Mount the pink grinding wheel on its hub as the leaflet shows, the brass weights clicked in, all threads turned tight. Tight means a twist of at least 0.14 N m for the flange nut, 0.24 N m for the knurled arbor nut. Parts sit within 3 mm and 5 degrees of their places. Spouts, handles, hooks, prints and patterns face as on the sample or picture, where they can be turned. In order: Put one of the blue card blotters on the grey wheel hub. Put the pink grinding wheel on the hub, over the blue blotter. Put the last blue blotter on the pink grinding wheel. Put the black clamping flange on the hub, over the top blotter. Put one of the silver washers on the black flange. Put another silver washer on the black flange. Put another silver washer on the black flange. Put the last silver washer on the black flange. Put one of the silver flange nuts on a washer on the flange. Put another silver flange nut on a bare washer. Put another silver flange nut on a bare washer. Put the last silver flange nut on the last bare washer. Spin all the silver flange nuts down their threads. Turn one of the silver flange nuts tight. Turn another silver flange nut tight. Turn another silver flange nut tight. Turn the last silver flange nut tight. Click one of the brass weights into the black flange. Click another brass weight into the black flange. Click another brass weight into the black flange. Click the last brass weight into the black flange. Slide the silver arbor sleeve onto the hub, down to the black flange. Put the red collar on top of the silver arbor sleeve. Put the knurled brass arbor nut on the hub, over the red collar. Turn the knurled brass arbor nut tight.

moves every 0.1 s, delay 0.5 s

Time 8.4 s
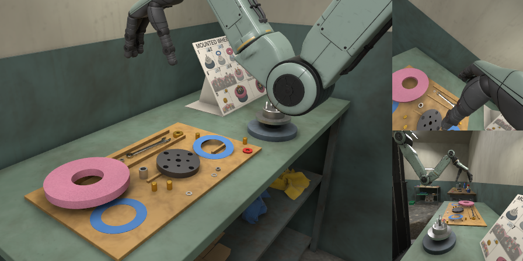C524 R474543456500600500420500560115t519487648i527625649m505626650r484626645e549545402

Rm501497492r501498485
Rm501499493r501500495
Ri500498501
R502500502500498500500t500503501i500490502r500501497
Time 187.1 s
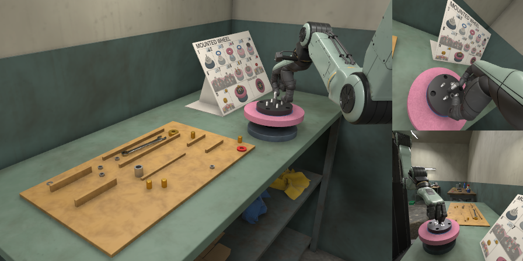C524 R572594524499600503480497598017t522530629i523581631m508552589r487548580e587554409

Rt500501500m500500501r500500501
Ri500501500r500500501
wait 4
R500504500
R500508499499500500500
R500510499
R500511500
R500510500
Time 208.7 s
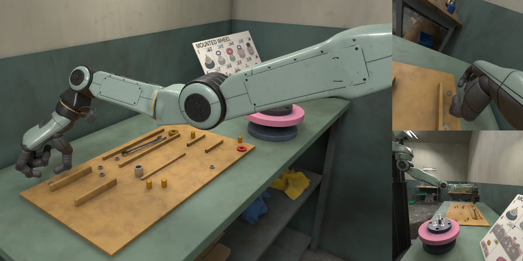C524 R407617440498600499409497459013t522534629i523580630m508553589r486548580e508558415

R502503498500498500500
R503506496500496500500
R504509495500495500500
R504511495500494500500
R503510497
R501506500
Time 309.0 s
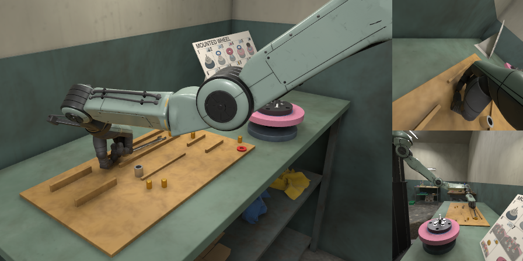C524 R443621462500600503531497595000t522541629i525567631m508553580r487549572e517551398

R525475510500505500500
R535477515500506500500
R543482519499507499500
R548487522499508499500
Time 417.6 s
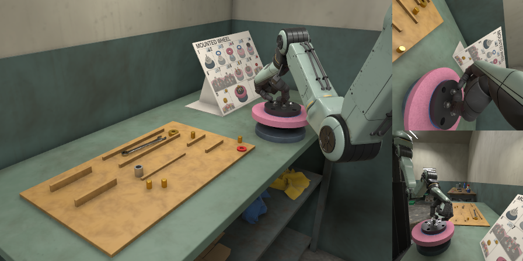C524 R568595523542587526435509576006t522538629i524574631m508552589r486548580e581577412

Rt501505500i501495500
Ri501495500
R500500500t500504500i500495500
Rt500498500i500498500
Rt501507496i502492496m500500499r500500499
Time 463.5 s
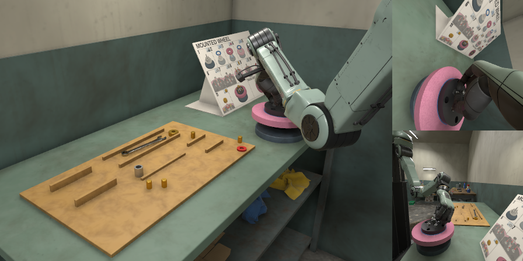C524 R569598523549587497491509599000t519541630i525567630m508553578r487550570e573572419

Rt500499500i499505501
R500500500
hold
hold
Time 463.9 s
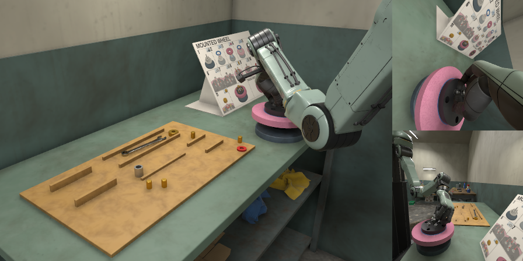C524 R569598523549587497491509599004t519538630i524570630m508553578r487550570e573573418

hold
hold
Ri500500501
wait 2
Ri500500501
R500497500t502500500i500501501m500499505r500499504
R500492500t503501499m500500507r500499506
R500482500500498501500i500501500m500499508r500499507
R501473500500494502500t502502499m499500506r500499506
R502472500500489503500i500500499
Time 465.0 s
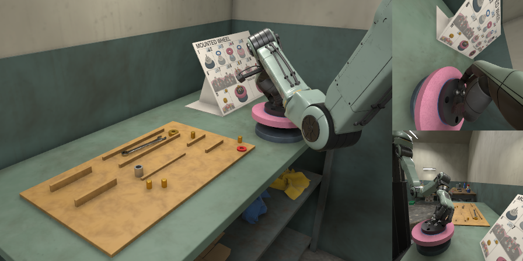C524 R569598523549587497490508599008t519536630i524574630m508553578r487550570e573573418

R503479501499486504500m500500502
R503489501498485504500r500500501
R503495501498484504500m500500501
R502499501498483505500
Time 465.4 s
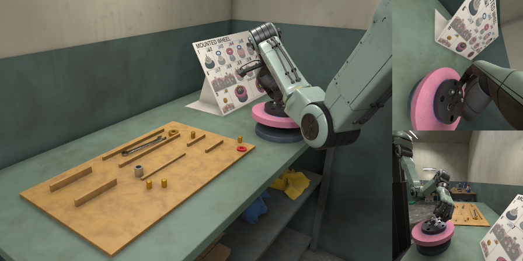C524 R569593523548588499488508599007t521537629i524575631m508552586r487549576e573572419

R503501501498484505500
R503502501498484505500
R503502502498484504500
R503502502497484504500
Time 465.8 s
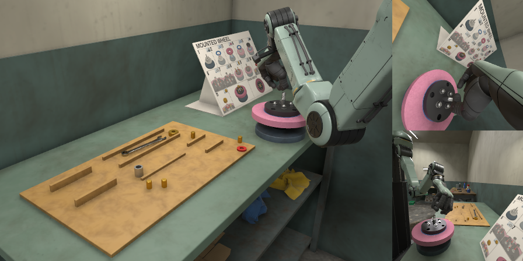C524 R570585524543590507466509594006t522538629i524575630m508552589r487548579e576572421

R502502502497484504500
R503502502497484504500
R503502502496484504500
R503502502496484503500
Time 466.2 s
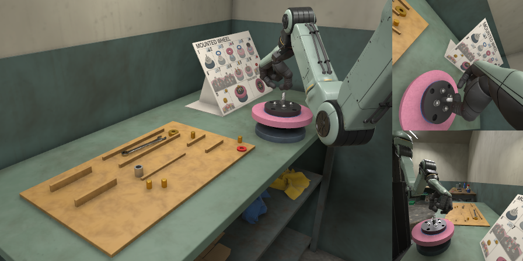C524 R570585524533593514442508581006t522538629i524575630m508552589r487548580e581572421

R503502502496484503500
R502502502496484503500
R502501502495484502500
R503501502495484502500
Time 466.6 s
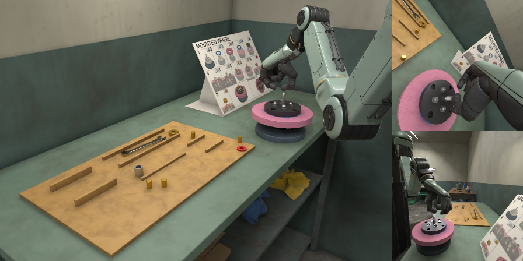C524 R571586525525595517426508566006t522538629i524575630m508552589r487548580e586570424

R502502503496484502500
R502502503496484502500
R502502503495484501500
R502502503495484501500
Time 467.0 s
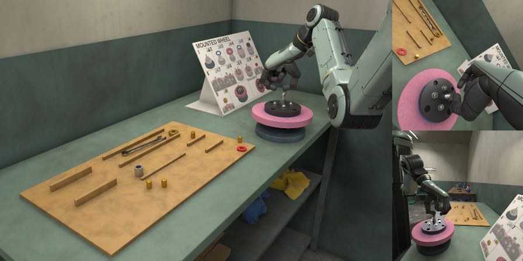C524 R572587526516597517410508542006t522538629i524575630m508552589r487548580e590566430

R502502503495484500500
R502502503495484500500
R501501502495484500500
R501503502495484499500
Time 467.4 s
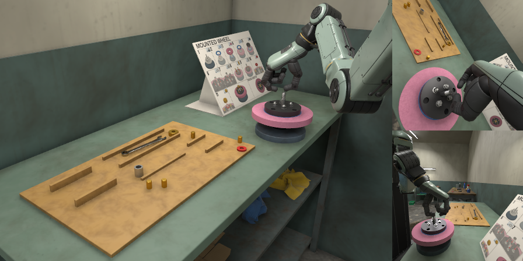C524 R572588527510599513402507517006t522538629i524575630m508552589r487548580e593560438

R501506503495484499500
R501509502496487499500
R501511501498492499500
R500510500500496500500
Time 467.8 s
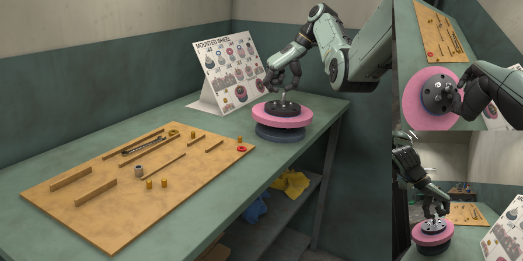C524 R573589528506600507401507492006t522538629i524575630m508552589r487548580e594550447

hold
hold
hold
hold
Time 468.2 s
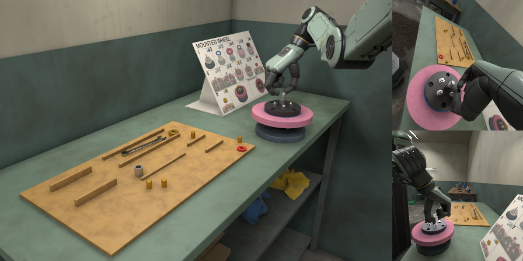C524 R574593529507600502405507470006t522538629i524575630m508552589r487548580e593539456

hold
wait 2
R500504500
R500509500
R500509500499500499500
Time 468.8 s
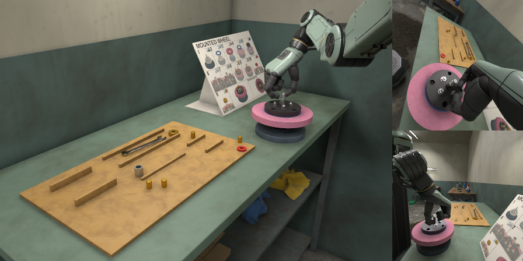C524 R574595529506600502406507468006t522538629i524575630m508552589r487548580e593537457

R500507500
R500504500500500500500
hold
hold
hold
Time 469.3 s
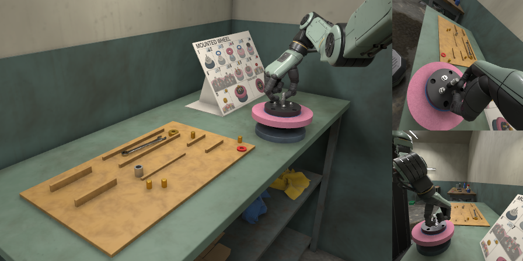C524 R574597529507600502406507468006t522538629i524575630m508552589r487548580e593537457

Rt500503500i500497500
Rt500504500i500495500
hold
Rt500503500i501495500
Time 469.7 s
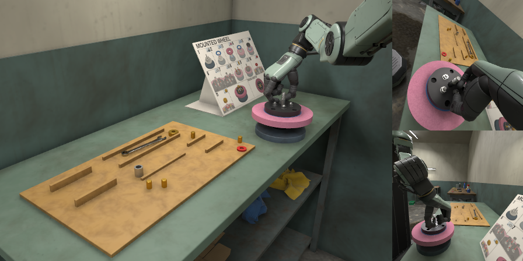C524 R574599529507600502406507468006t522538629i524575630m508552589r487548580e593537457

Rt500498500i500495500
Ri500495500
Rt501503498i501497498
Rm500500499r500500499
Rt501505499i501497498m500500498r500500498
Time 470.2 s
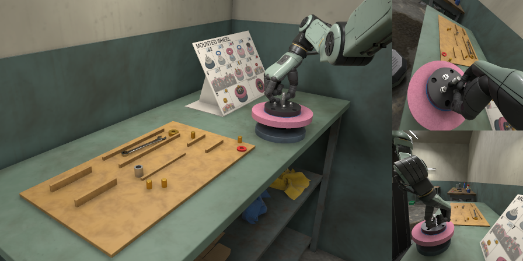C524 R574599529507600502406507468001t522541629i524571631m508552589r487548580e593537457

Ri500496498m500500497r500500497
R500500500500507500500t500505498i500495498
R500500500500520500500t501506498i501494498m500500498
R501501501500529500500i501494497r500501499
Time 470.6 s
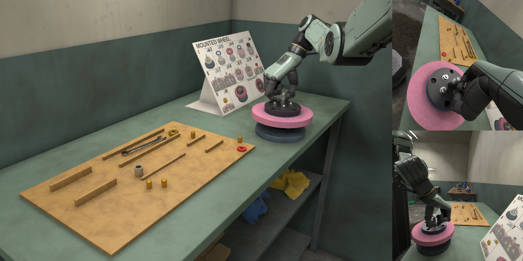C524 R573599529507600502406507468000t522540628i524567631m508552589r487548580e593537457

R501501501500533500500t501507497i501494497
R501501500500534500500
R501501500500534500500t501509496i501493497m500500499r500500499
R501501500501535500500t502510495i502492496
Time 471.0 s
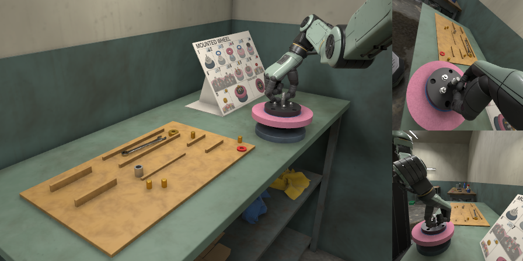C524 R574598529507600501403507476000t522542629i525568630m508552586r487548577e593538456

R501501500501535500500
R501501500500534500500t502511494i502491495m500500499
R501501500500534500500
R500501500501529500500t502512494i501490495m500500499r500500499
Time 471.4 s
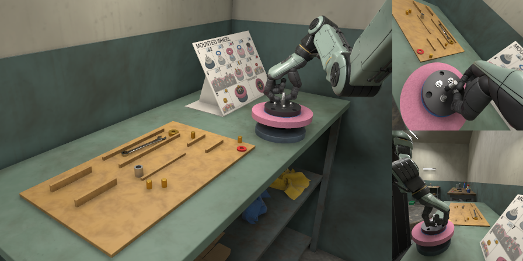C524 R574598530507600497404508526000t522542629i525568630m508552585r487549576e594552446

R499501500501515500500
R499501500500504500500t502513493i501489494m500500499
hold
Rt503515492i503488493r500500499
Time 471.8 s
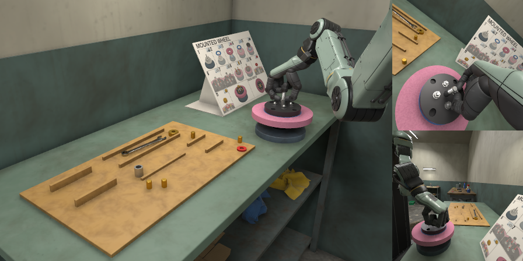C524 R575598530505600494430508571000t522542629i525567631m508552584r487549575e593563434

R500500500
hold
Rt503516491i501486492m500500499
hold
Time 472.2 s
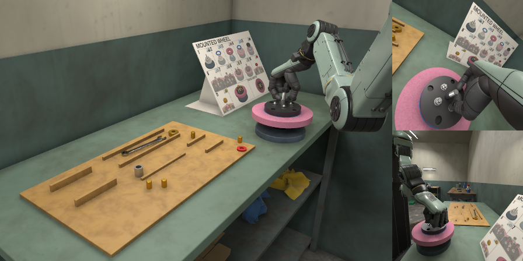C524 R575598529503600494446507584000t521542629i524567631m508552583r487549574e591567429

Rt502515492i497486492
R497501500t503506497i493496497
R497501500500498500500t502500500i495502500m500500501
R498501501500486500500t502499500i498502500
